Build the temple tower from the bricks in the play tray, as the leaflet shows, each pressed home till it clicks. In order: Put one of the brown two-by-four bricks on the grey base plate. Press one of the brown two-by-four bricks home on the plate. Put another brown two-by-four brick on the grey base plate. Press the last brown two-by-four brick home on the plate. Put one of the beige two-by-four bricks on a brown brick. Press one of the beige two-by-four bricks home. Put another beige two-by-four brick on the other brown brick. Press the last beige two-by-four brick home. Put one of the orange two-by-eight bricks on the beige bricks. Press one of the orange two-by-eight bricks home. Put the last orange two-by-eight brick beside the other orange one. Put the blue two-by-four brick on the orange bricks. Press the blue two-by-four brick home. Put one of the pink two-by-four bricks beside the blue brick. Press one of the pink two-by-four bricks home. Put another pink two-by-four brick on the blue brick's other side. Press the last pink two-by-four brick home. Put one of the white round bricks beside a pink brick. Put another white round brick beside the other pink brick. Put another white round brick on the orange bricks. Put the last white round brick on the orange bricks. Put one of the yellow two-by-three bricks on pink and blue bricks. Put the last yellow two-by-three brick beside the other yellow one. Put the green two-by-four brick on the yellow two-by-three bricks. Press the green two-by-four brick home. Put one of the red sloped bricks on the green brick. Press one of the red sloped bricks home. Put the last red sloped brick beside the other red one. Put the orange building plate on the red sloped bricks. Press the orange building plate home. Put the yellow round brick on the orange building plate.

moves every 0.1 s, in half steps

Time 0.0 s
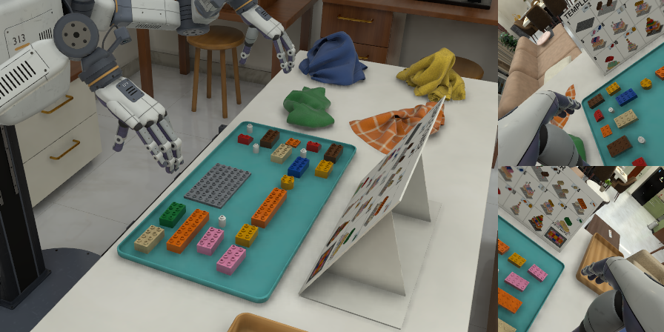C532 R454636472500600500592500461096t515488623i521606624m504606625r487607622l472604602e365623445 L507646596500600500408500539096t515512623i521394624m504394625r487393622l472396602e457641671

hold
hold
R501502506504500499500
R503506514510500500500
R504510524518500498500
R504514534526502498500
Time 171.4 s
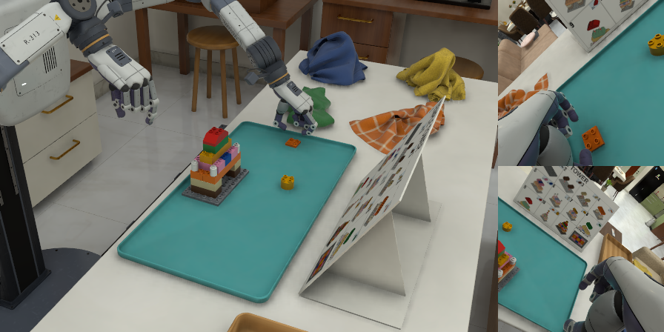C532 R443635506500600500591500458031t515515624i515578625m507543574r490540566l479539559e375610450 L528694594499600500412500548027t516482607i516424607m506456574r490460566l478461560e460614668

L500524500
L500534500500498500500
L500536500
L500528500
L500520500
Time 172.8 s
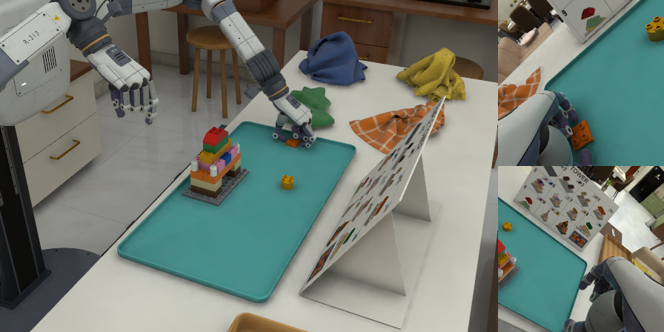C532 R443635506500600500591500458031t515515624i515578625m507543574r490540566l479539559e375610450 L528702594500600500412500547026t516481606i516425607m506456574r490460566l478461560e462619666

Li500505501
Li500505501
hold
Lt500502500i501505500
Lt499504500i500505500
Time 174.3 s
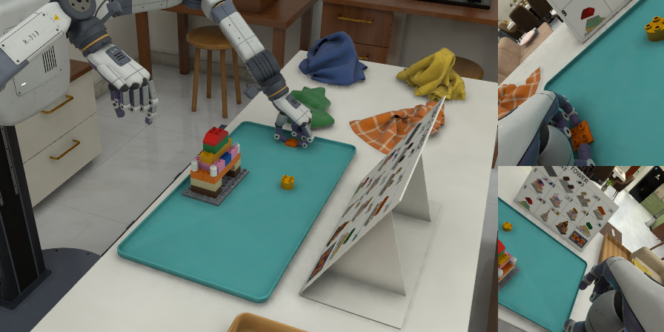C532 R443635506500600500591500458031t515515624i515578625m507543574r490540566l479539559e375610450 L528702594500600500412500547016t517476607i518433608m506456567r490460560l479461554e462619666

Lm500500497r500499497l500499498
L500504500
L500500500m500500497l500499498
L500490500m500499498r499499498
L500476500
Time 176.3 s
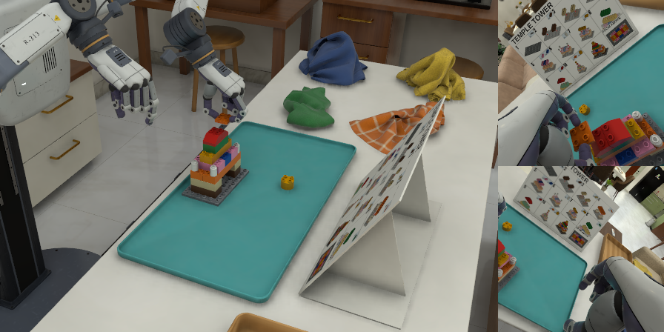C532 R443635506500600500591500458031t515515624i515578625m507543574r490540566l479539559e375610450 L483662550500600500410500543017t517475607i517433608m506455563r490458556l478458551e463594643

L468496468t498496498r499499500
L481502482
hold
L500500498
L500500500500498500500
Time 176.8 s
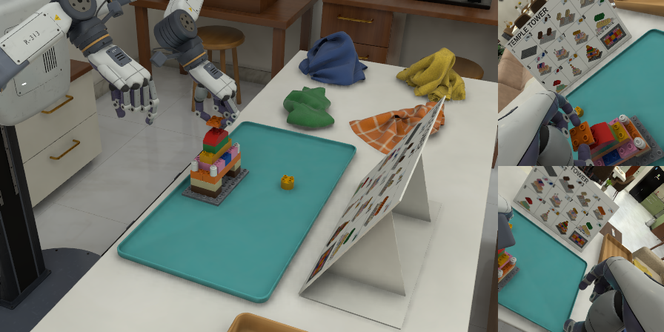C532 R443635506500600500591500458031t515515624i515578625m507543574r490540566l479539559e375609450 L480662546500600500410500543016t516475607i517433608m506455563r490457556l478458551e464593638

L500500500
hold
L500502500499500502500
L502512500494496510500
L504520499491494514500
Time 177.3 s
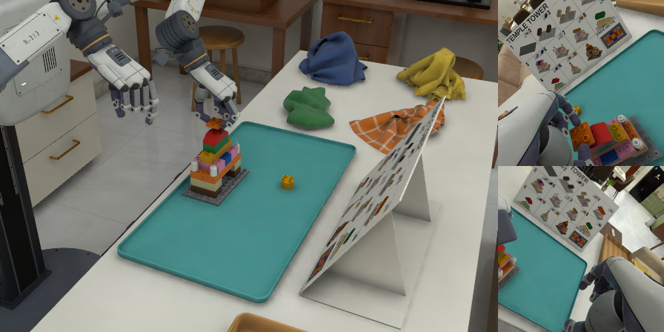C532 R443635506500600500591500458031t515515624i515578625m507543574r490540566l479539559e375609450 L480663546496600497409497541016t516475607i517433608m506455563r490457556l478458551e464594639

L503522497493494512500
L501516498
L501510498
L502504500
L500504502
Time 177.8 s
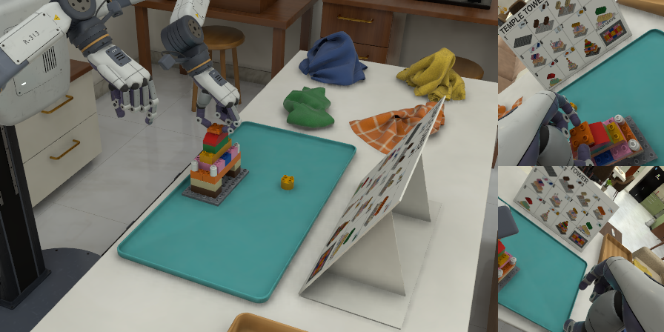C532 R443635506500600500591500458031t515515624i515578625m507543574r490540566l479539559e375609450 L480666546492600495408495539016t516475607i517433608m506455563r490457556l478458551e465597639

L499504504
L497504503
L496504501
L497504497
L499504496
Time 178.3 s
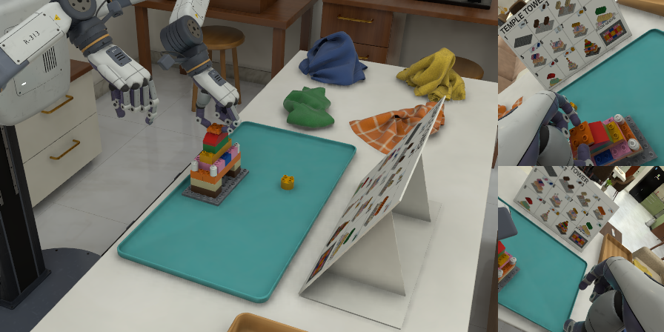C532 R443635506500600500591500458031t515515624i515578625m507543574r490540566l479539559e375610450 L480666546493600495408495539016t515475607i517433608m506455563r490457556l478458551e465597640

L501504498
L504504499
L502506500e500496500
L500508502e500496500
L499508502
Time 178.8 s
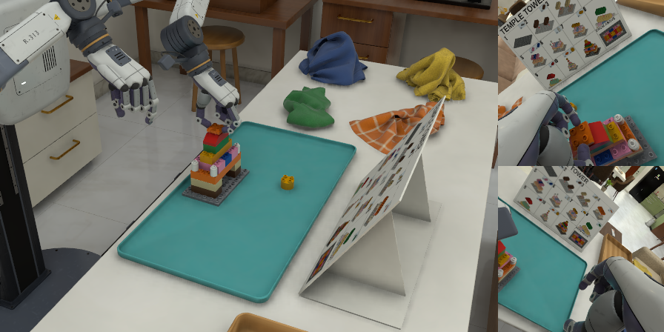C532 R443635506500600500591500458031t515515624i515578625m507543574r490540566l479539559e375609450 L480666546493600495408495539016t516475607i517433608m506455563r490457556l478458551e465596639

Lt501496498
hold
hold
L500500500
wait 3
Lt501497499i501506498
L500502500t500499499i500503499
L500504500t500501500i500499500
Lt500503500i500497500
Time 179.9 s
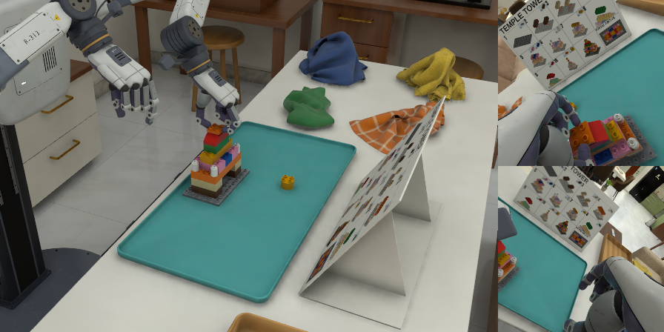C532 R443635506500600500591500458031t515515624i515578625m507543574r490540566l479539559e375609450 L480666546493600495408495539017t516475607i517433608m506455563r490457556l478458551e465596639

Lt499506501i499495500
Lt498508501i499491500m500501504r500501502l501502502
Lt500504500i499494500m500502507r500502506l501503503
Lt501501499m500502507r500501505l500502505
Lm500500506
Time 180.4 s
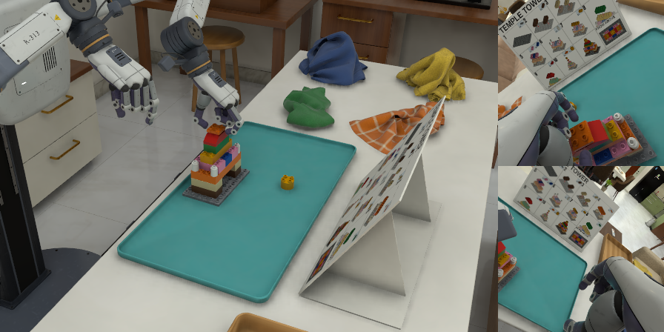C532 R443635506500600500591500458031t515515624i515578625m507543574r490540566l479539559e375609450 L480667546492600495408495539028t515483607i516424608m506457568r490459560l479461554e465597639

L500496500m500499504r500500502l500500502
L500492500m500499503r500500502l501500502
L500482500r500500502
L498476500m500500501r500500502l501500502
L479480509r500500502
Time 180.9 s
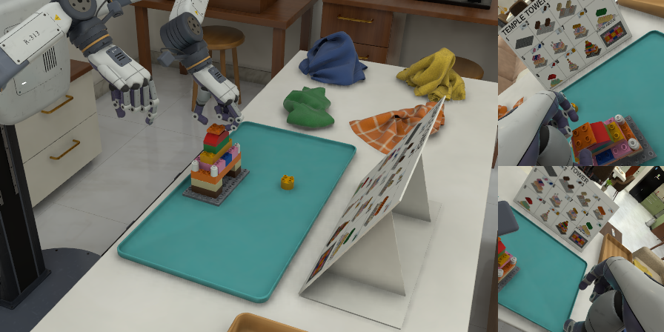C532 R443635506500600500591500458031t515515624i515578625m507543574r490540566l479539559e375609450 L480663546493600495408495539027t516482607i516424608m506456574r490459564l479461558e465595640

L457494518l500500502
L459508518r500501501
L479518509
L495522503r500501501e501504498
L498520500e501502498
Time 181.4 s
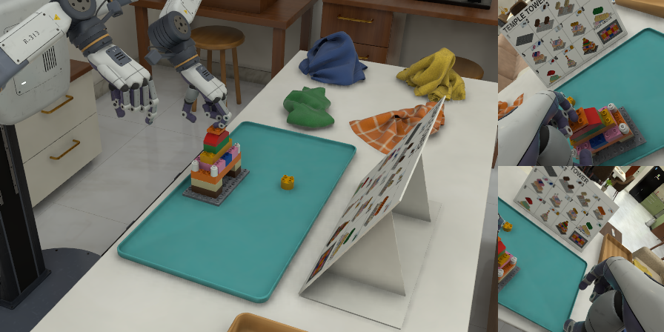C532 R443635506500600500591500458031t515515624i515578625m507543574r490540566l479539559e375609450 L473664549493600495408495539027t516482607i516425608m506456574r490460566l478461560e464595642

L496522501
L497526503
L497522503
hold
hold
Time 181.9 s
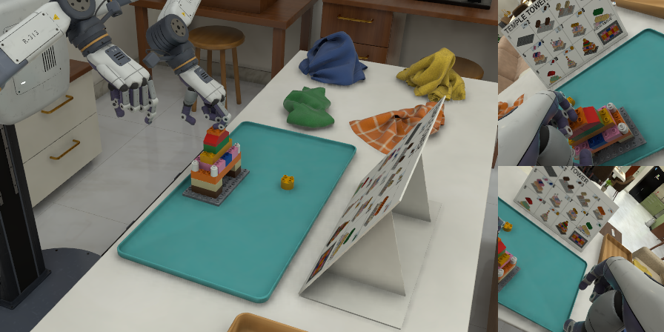C532 R443635506501600500591500458031t515515624i515578625m507543574r490540566l479539559e375609450 L473666549495600494408498539027t516482607i516424606m506456574r490460566l478461560e464596642

L500508502i499500503
L500496502
L500486502
L500476502
L500456500
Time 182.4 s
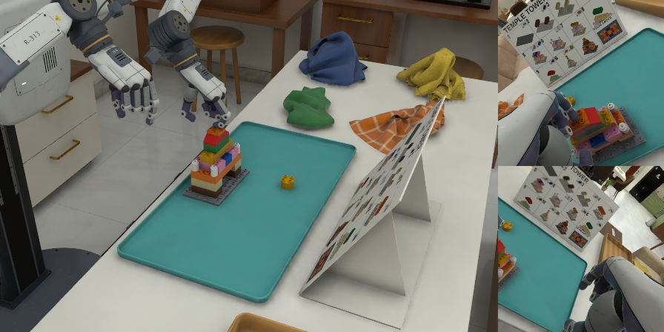C532 R443636506500600500591500458031t515515624i515578625m507543574r490540566l479539559e375609450 L473664549493600495408495539027t516482607i516424609m506456574r490460566l478461560e464594642

L500446500i500501499e489472507
L500462500e491478506
Li500500499e497492503
hold
hold
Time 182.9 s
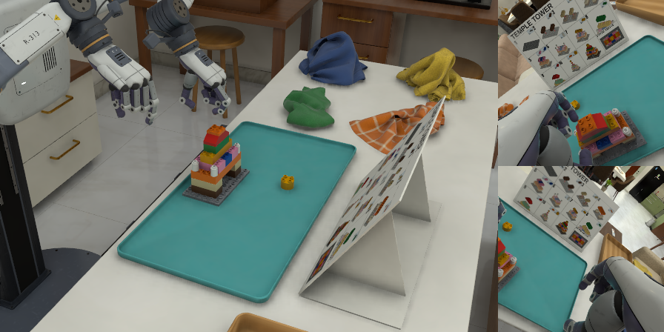C532 R443635506500600500591500458031t515515624i515578625m507543574r490540566l479539559e375609450 L473656549492600495408495539027t516482607i516424608m506456574r490460566l478461560e462591643

hold
Lt500500501i500499502
Lt501504508i499493510
Lt503514516i498482516
Lt499524515i499477513
Lt498523508i500483506
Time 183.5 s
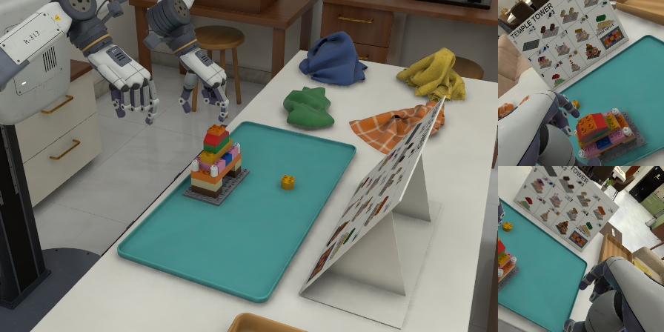C532 R443635506500600500591500458031t515515624i515578625m507543574r490540566l479539559e375609450 L473656549492600495408495539051t518496622i514405624m506456574r490460566l478461560e462591643

Lt499515501i501491500
Lt499506499i501496499
Lt499503499
hold
hold
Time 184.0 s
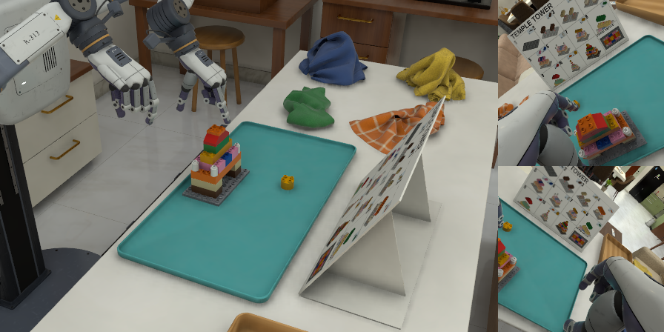C532 R443635506500600500591500458031t515515624i515578625m507543574r490540566l479539559e375609450 L473656549492600495408495539071t515512623i515395624m506456574r490460566l478461560e462591643

L508490498t500490502i500506502
L520482497t500483502i500511502
L542488496500498498500t500484501i500512501
L565504495501498498500t500489500i500511500e504508491
L585524493503496495500t500489499i500509499e509516484
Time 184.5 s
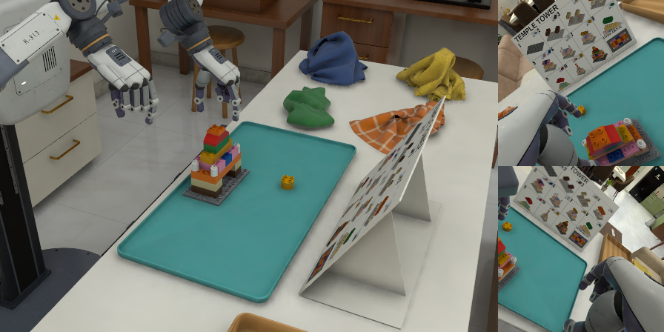C532 R443635506500600500591500458031t515515624i515578625m507543574r490540566l479539559e375609450 L480654548493600495408496538047t515494625i515409626m506456574r490460566l478461560e463591643

L594538490503496495500t500493500i500511500e513524476
L594550490503498495500t500493500i500510500e515532476
L594554490503498495500i500505500
L590562491503496495500t500501500i500501500
L586568492503496495500t500496500i500505500m500500499r500500499l501500499
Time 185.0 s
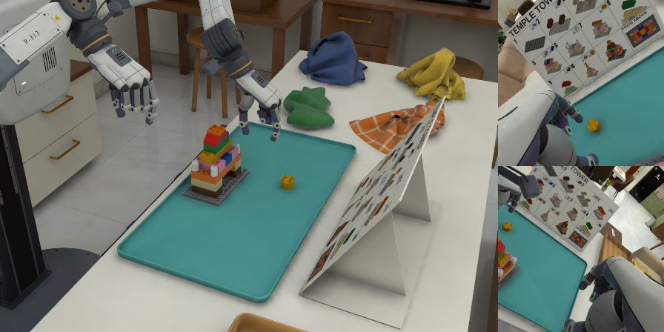C532 R443635506500600500591500458031t515515624i515578625m507543574r490540566l479539559e375609450 L506668546497600499406498535033t515486624i515420625m506456574r490460566l478461560e466600636

L580576492t500499500i500502500m500500501r501500500l501500500
L572578493501498496500t500496500i500504500m500500499r500500499l500500499e510546465
L554576496501498496500t500501500i500499500m500500501r500500501l500499500
L536566496t500501500
L516550496l500500501
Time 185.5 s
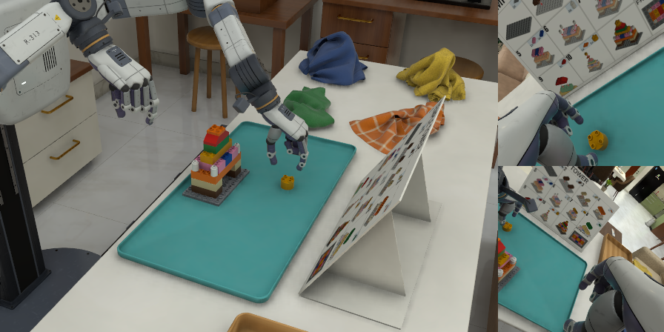C532 R443635506500600500591500458031t515515624i515578625m507543574r490540566l479539559e375609450 L520685544499600500406499534030t515484624i515423626m506456574r490460566l479461559e469611627

L508532500500498498500
L502516500
Lr500500499
hold
hold
L500520500t500495500i500505500
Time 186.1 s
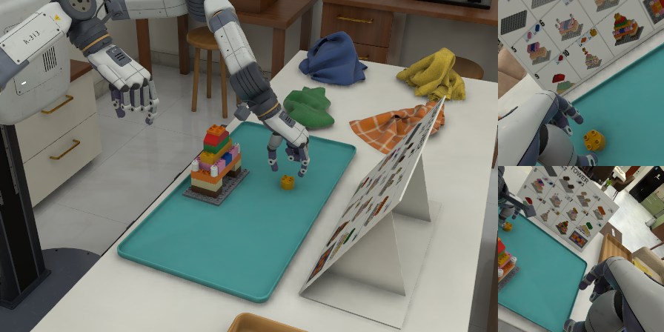C532 R443635506500600500591500458031t515515624i515578625m507543574r490540566l479539559e375609450 L521689544500600500406500533031t515485624i515422626m506456575r490460566l478461560e469614626

L500538500
L500540500t500495500i500505500e500514492
L500526500t500495500i500505500
L500510500t500496500i500505500
Lt500496500i500505500
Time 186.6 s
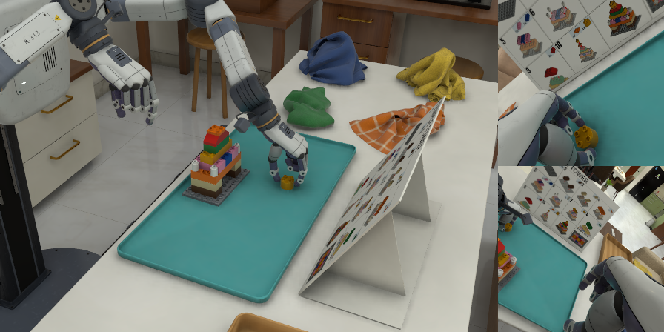C532 R443635506500600500591500458031t515515624i515578625m507543574r490540566l479539559e375609450 L521696544500600500406500533021t515478625i515429626m506456575r490460566l478461560e469617625

Lt500495500i500505500
L500498500t500495500i500506500
L500486500t500495499i500506499m500500499l501500499
L500470500t501487496i502514495m500500497r500500498l501500497
L494450501t502478493i503521492r500500497
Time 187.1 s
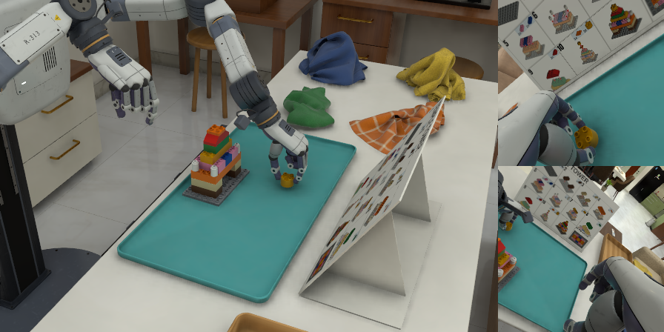C532 R443635506500600500591500458031t515515624i515578625m507543574r490540566l479539559e375609450 L521693544500600500406500533016t515476625i515433626m506456573r490460565l479461559e469616625

L486434501500502500500t502477492i503521492m500500497r500500497l501500497
L471418501t502476493i503521493m500500497r500500497l501500497e494450520
L457412500500504500500t502477493m500500497r500500497e491444525
L441412501500504500500m500500497r500500497l500500498e488442529
L431418502500506500500m500500497r500500497l500500498e488448527
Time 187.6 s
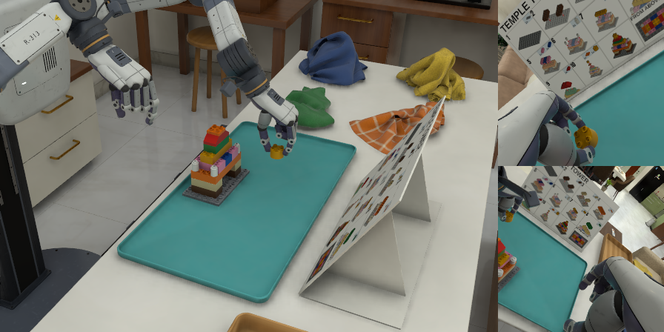C532 R443635506500600500591500458031t515515624i515578625m507543574r490540566l479539559e375609450 L513673544500600499407501535015t515475624i516434625m506456569r490460560l479461555e468604632

L423428504500506502500e486452528
L417434503500506502500m500500497r500499498l500499498e485456524
L413442504502506501500e485458522
L410448502500506502500m500500497r500499498e486462518
L418462503500506502500e489472513
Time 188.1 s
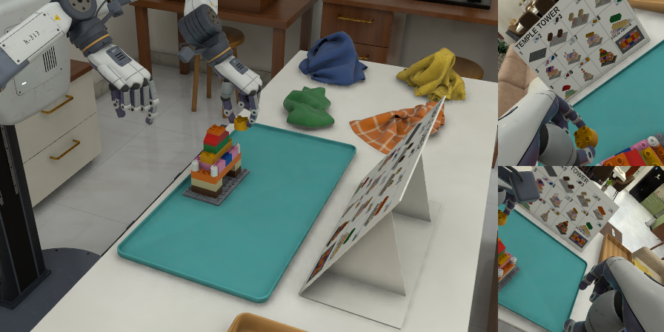C532 R443635506500600500591500458031t515515624i515578625m507543574r490540566l479539559e375609450 L491657545500600499408501540015t515474624i516434625m506456565r491459558l479460552e464593638

L433476501500506502500m500499498r499499499l500499499e490478509
L451488501
L469498501
L484502500500502500500r500498499l500499499
hold
